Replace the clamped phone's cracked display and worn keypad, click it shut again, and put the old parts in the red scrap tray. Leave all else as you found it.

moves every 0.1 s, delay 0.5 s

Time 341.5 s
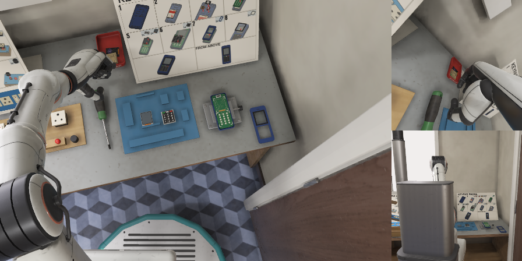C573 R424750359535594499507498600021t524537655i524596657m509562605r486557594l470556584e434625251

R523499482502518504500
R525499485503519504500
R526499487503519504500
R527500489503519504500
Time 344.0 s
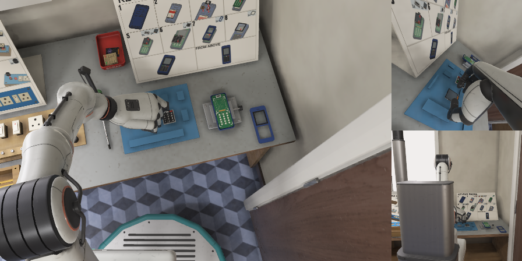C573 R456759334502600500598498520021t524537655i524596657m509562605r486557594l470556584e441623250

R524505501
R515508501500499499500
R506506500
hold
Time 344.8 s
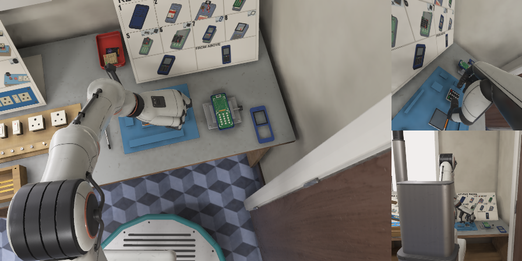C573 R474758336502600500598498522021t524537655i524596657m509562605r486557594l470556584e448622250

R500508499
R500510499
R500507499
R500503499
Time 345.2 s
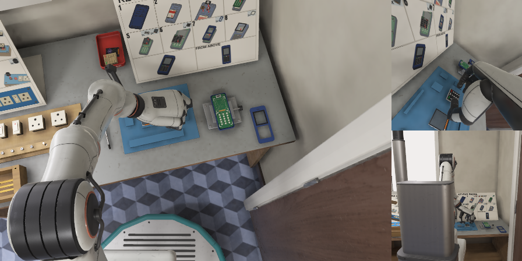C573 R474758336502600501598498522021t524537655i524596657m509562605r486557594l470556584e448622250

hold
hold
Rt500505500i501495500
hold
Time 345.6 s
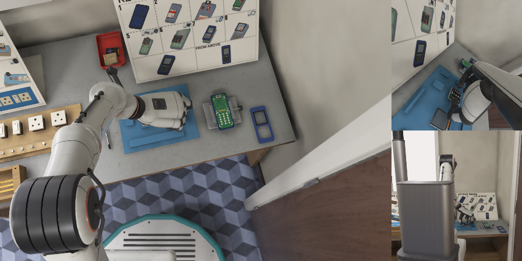C573 R474762336502600500598498522021t524537655i524596657m509562605r486557594l470556584e448623252

Ri501494500
Rt500502500i500495500
Rt500499499i500498499
Rt500502498i501496497m500500497r500500497l500500498
Rt500505497i501494496m500499495r500500496l501500496
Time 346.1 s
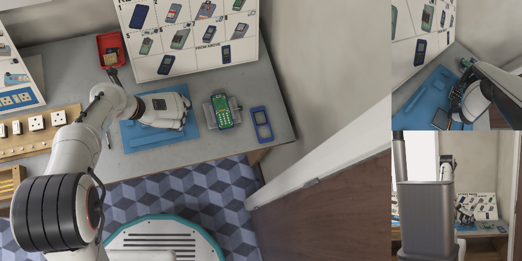C573 R474762336502600501597498522017t524540655i524593657m509562605r486557594l470556584e448623252

Rt501507497i501494497r500500496l501501496
Rt501509497i501493498m500500495r500500496l501501496
Rm500500495r500500496l501501497
Rm500500496r500501496l500501497
Ri501492497m500500496r500501496l500501497
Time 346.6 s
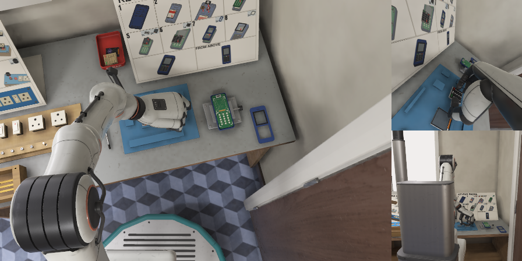C573 R474762336502600501598498522015t524540655i525590656m509562604r486557593l470556584e448623252

Rm500500496r499501496l500501497
Rm500500496r499501496l500501497
Rt500508497m500501497l500501497
R501495499m500502498r500502498
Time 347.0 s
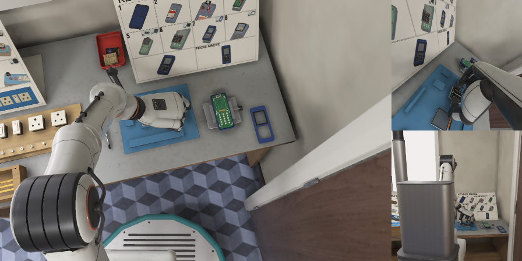C573 R474762335502600501598498522014t525540655i525591657m509561597r486557587l470557578e448623252

R501488499
R504480499500501500500m500502499r500502498
R511474499
R525475498
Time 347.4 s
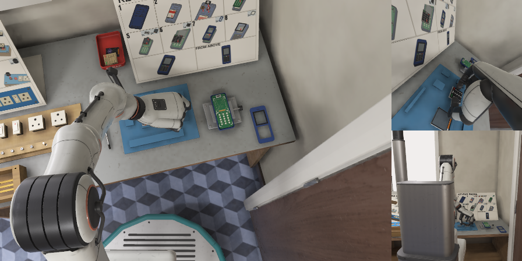C573 R474762336502600501598498522014t525540655i524591657m509561592r486558582l470558574e448623252

R540482497
R549491496
R552496495
R552499495
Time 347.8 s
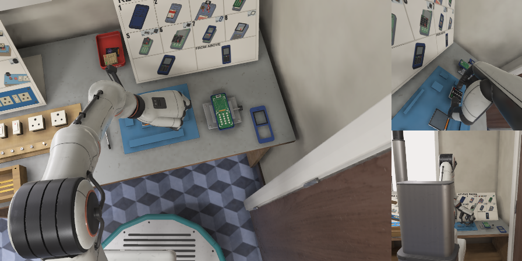C573 R475758335502600501598498521016t524540655i524591657m509564590r486560580l469559572e449621250

R552500496
R547504496
R539508497
R525512498501501498500
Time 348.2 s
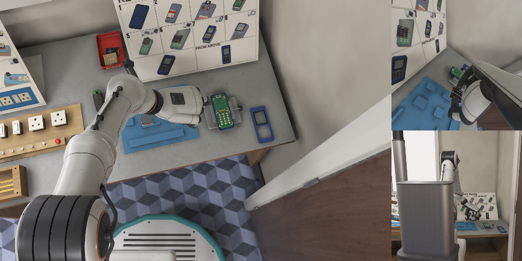C573 R490750334501600500598499521016t524540655i524591657m509564589r486561579l469559572e455618244

R512513498
R502511499
hold
hold
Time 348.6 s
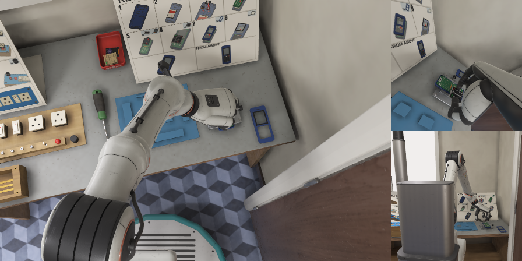C573 R512751333500600500598500521016t524540655i524591657m509564589r486561579l469559572e462619245

R500499499
hold
hold
hold
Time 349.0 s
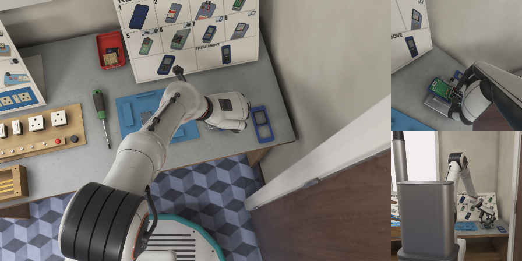C573 R519756332501600500598498521016t524540655i524591657m509564589r486561579l469559572e466621248

R499499499
hold
R499499499
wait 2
R500501500
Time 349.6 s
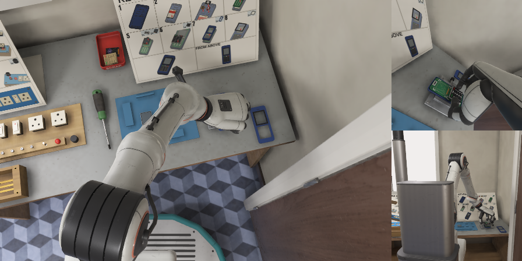C573 R519756332502600501598498521016t524540655i524591657m509564589r486561579l469559572e466621248

R499502500500501501500
R499502499
R500502499
R500502499
R500501499
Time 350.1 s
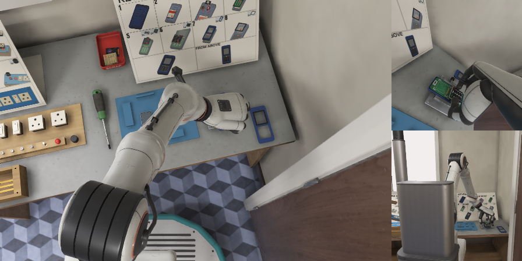C573 R518756332502600501598498521016t524540655i524591657m509564589r486561579l469559572e465621248

hold
hold
hold
Rt500507498
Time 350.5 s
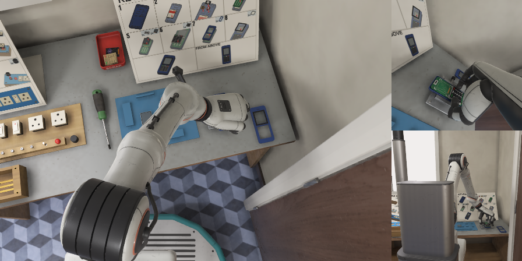C573 R518758332501600501598499520016t524540655i524591657m509564589r486561579l469559572e466622249

R500500499t500503499i501496498
Rt500500499i500501500
Rt500499500
Rt500498500i500502500
Rt500497500i500503500
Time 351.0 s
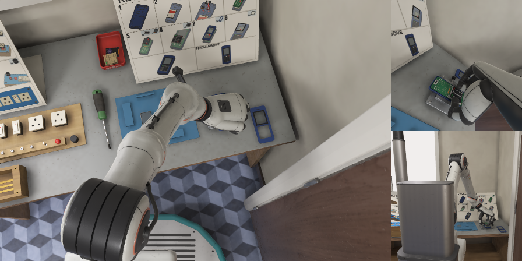C573 R518758332501600501598498520016t524540655i524591657m509564589r486561579l469559572e466622249

Ri499504500
Ri499503500m500499505r500499502l500499502
Rt500500501m500498510r500499505l500498505
R500498499t500501500m500498511r500496507l501496506
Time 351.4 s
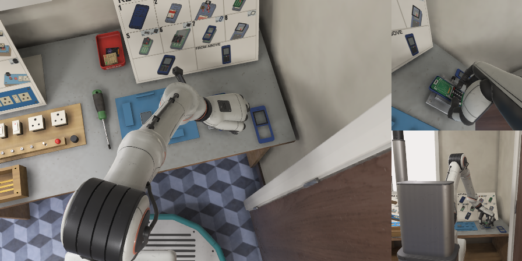C573 R518758332501600501598498520017t524540654i525591657m509564589r486561579l469559572e466622249

R500497499t500501500m500500508r500498509l501498507
R500497499m500500505
Rm500500503r500501505l500501504
Rm500499502r500500503l501500503
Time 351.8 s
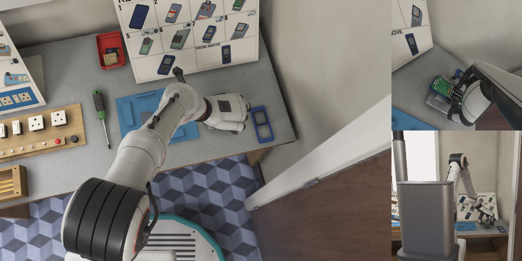C573 R518758332501600501598499520021t524537654i524595657m509563593r486560581l469558573e466622249

hold
Rt500499500
R499494499t499496500i499504500r500500501l500500501
R498487499m500500501
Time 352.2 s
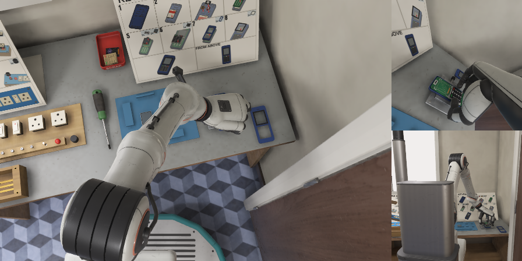C573 R518758332501600501598499520020t524538655i524596657m509562604r486557591l469556581e466622249

R490483500i500503500
R476483500
R462488501
R453493501
R448498501499500501500
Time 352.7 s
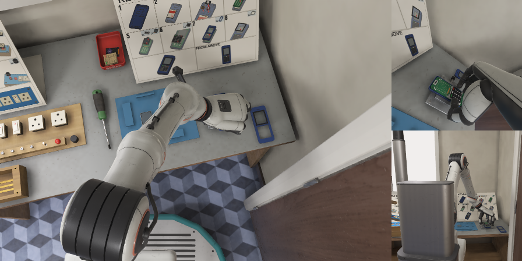C573 R518757332501600501598499520021t524537655i524597657m509561605r486557593l470555584e466621248

R445499501
R446500502
R446500502
R446501501499499502500
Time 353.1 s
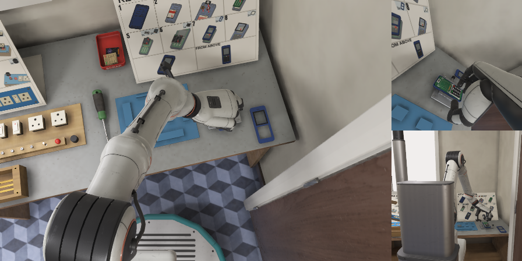C573 R509750333502600501598498520025t523534655i524600657m509561606r486557594l470555585e461619244

R447503501
R453510501
R463519501500500502500
R477523500
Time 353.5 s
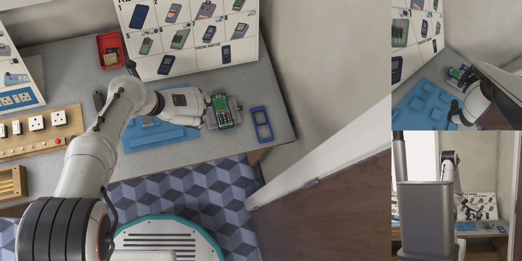C573 R486750334502600501598498519026t523534655i524600657m509561606r486557594l470555585e453618244

R490521500
R499514500
R501506499500500502500
hold
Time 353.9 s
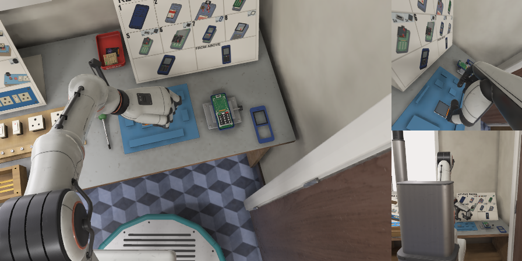C573 R463752335502600500598498520026t523534655i524600657m509561606r486557594l470555585e445620246

hold
hold
hold
hold
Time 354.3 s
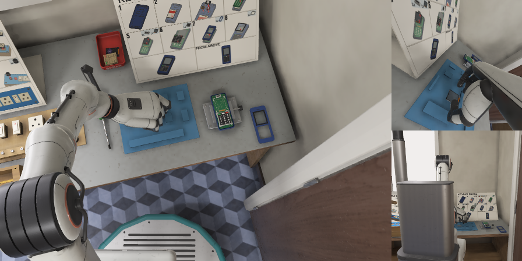C573 R457760335501600500598499520026t523534655i524600657m509561606r486557594l470555585e442624252

R501499500
hold
R501499499
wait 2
R500504499t500502500i500498500
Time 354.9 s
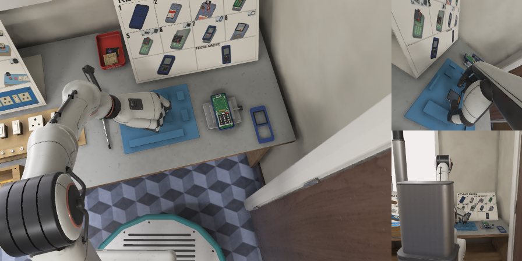C573 R457761335499600500598501520026t523534655i524600657m509561606r486557594l470555585e442623252

R499508498
R499509498
R500507499
R500504500
hold
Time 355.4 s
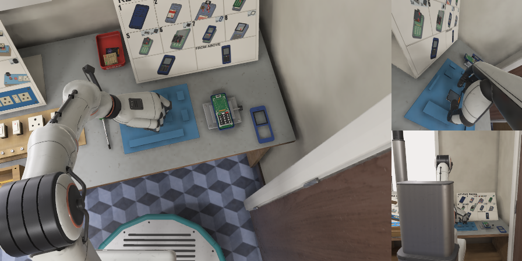C573 R457761335499600500598501520025t523534655i524600657m509561606r486557594l470555585e442623252

R500501499t501504500i500495500
hold
Ri501495500
Rt501502500i501495500
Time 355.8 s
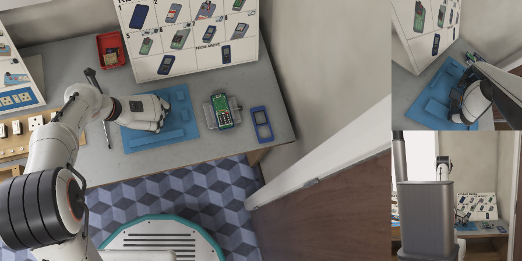C573 R457765335499600500598501520022t523536654i524598656m509561606r486557594l470555585e441625254

Rt501502500
Rt500499500i500499500
Rt500501499i500498499m500500499r500500499l500500499
Rt500504498i500495498m500500496r500500496l501501497
Rt501506498i501493498m500499495l501501496
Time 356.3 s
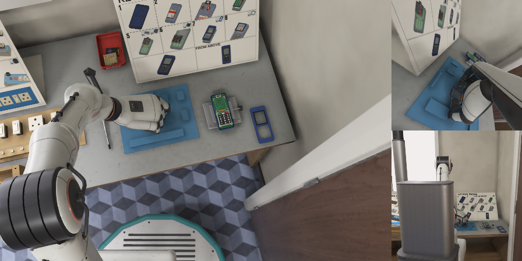C573 R457765335499600500598501520017t524539654i524593656m509561606r486557594l470555585e441625254

Rm500500495r500500496l501501496
Rt500508498i501492498m500500495r500500496l501501496
Rt500508498m500500495r499500496
R501499499m500500496r499501496l500501497
Rm500500496r500501496l500500497
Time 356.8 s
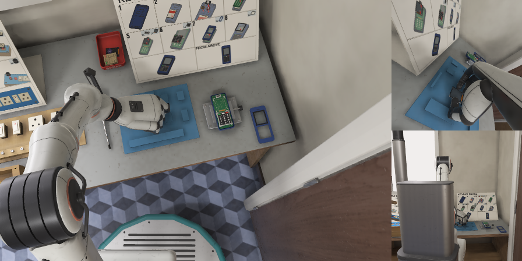C573 R457765335499600500598501520015t524540654i525591656m509561603r486557591l470556582e441625254

Rm500500496r500501496l500501497
R500500499m500501496r500501496l500501497
hold
R500496499m500502498r499502498l500501498
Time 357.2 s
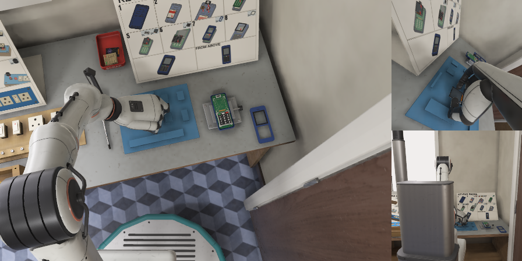C573 R457765335499600500598501520015t524540655i525590657m509561596r486557586l470557578e441625254

R500488499
R504478500
R511468501
R525469503
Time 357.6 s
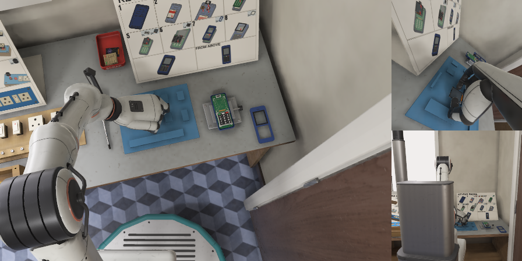C573 R457765335499600500598501520015t524539655i525590657m509562591r486559581l469559574e441625254

R540478506m500500499r500501499
R551489508
R555495509
R555498508500500500500
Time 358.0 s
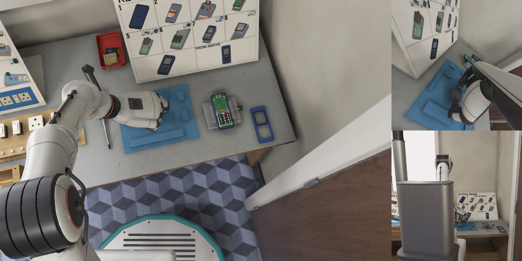C573 R458758335499600500598501520016t524539655i525590657m509564590r485560580l469559572e442623251

R555499508
R556499508
R556501508
R551504508
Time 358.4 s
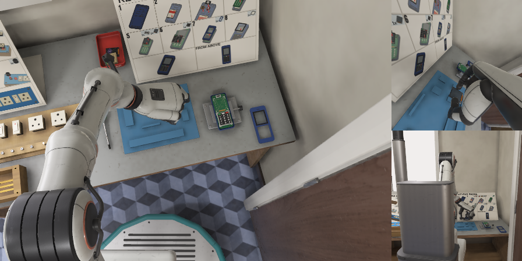C573 R476750338499600500598502520016t524539655i525590657m509564589r486561579l469559572e449620247

R543509507
R529513504500500498500
R514515501
R503511500
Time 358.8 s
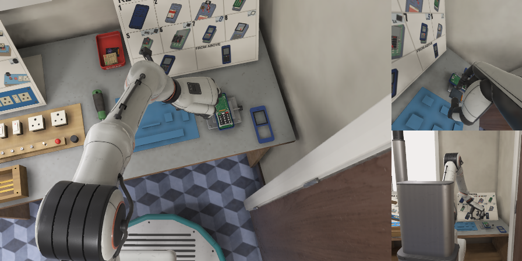C573 R499750341497600499598503520016t524539655i525590657m509564589r486561579l469559572e458621249

R500505500501500499500
hold
hold
R499499499
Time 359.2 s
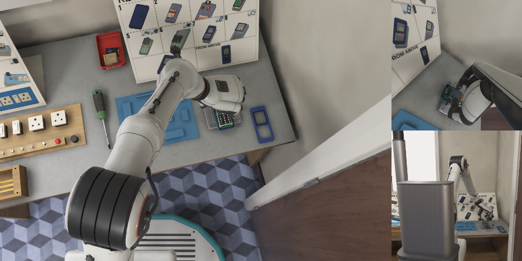C573 R516755344498600498598503520016t524540655i525590657m509564589r486561579l469559572e465625254

hold
hold
R499499499
hold
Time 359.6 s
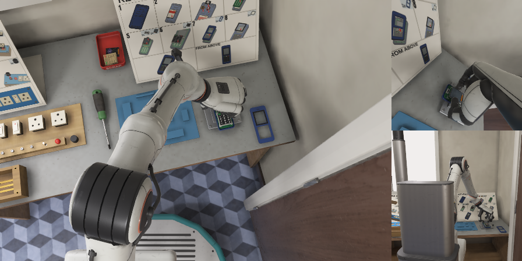C573 R516757344499600499598502521016t524540655i525590657m509564589r486561579l469559572e466626256

R499499499
hold
hold
R500500499
R500502500499500499500
